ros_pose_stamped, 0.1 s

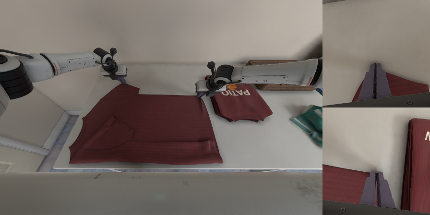R 584 -236 819, 43 0 -91, 0 -100 0, 6. L 706 258 818, 42 -1 -91, 0 -100 0, 3. Base. Head 0 55. Camera 142 0 1314, 58 0 -82, 0 -100 0
right_pose: {position: {x: 0.5843, y: -0.2356, z: 0.8186}, orientation: {x: -0.976, y: -0.001, z: -0.218, w: 0.001}}
right_gripper: {position: 0.0061}
left_pose: {position: {x: 0.7062, y: 0.2585, z: 0.8184}, orientation: {x: 0.976, y: -0.002, z: 0.216, w: 0.002}}
left_gripper: {position: 0.0031}
base: {forward: 0.0000, left: 0.0000, turn_left: 0.000}
head: {pan: 0.001, tilt: 0.958}

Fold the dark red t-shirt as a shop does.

right_pose: {position: {x: 0.5805, y: -0.2340, z: 0.8231}, orientation: {x: -0.975, y: -0.001, z: -0.222, w: 0.001}}
right_gripper: {position: 0.0073}
left_pose: {position: {x: 0.7024, y: 0.2584, z: 0.8249}, orientation: {x: 0.975, y: -0.002, z: 0.222, w: 0.002}}
left_gripper: {position: 0.0000}
